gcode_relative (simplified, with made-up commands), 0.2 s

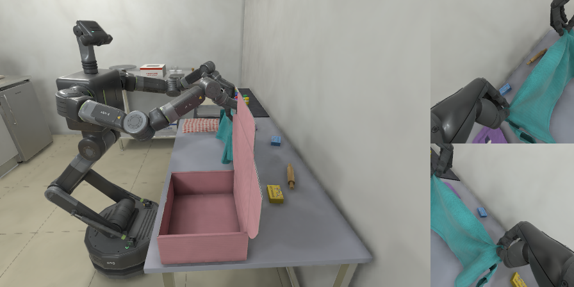R 703 -126 247, 13 12 -98, 87 46 17, 0, tips 18 45 121, 21 56 127, 7 52 125, -12 47 121, -28 49 109. L 675 174 248, 15 -9 -98, -94 29 -17, 0, tips 16 -34 123, 21 -47 124, 3 -43 123, -12 -47 122, -27 -49 109. Base. Camera 662 -1091 635, -5 89 -46, 100 5 0

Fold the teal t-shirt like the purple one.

T1 G91 G1 X-20.4 Y-5.4 Z-11.0 A0.4 B-7.2 C-0.4 S0.0
T2 G91 G1 X-20.1 Y-5.5 Z-11.5 A0.5 B-7.2 C-0.1 S0.0
